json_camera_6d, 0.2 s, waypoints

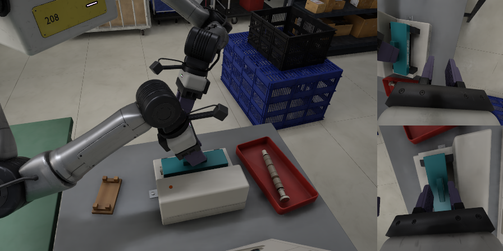R 15 62 625, 43 61 67, 22 65 -73, 34. L -18 -47 720, -30 88 37, -20 -44 87, 28. Base. Camera 583, -1 -74 -67
{"right": {"position": [0.015, 0.062, 0.625], "rotation": [0.878, -0.457, -0.144, 0.220, 0.652, -0.726], "gripper": 0.034}, "left": {"position": [-0.018, -0.047, 0.720], "rotation": [-0.933, -0.188, -0.307, -0.199, -0.442, 0.875], "gripper": 0.028}, "base": [0.000, 0.000, 0.000]}

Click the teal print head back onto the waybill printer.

{"right": {"position": [0.002, 0.036, 0.597], "rotation": [0.878, -0.456, -0.143, 0.220, 0.652, -0.725], "gripper": 0.047}, "left": {"position": [-0.018, -0.047, 0.720], "rotation": [-0.933, -0.187, -0.307, -0.199, -0.442, 0.875], "gripper": 0.028}, "base": [0.000, 0.000, 0.000]}
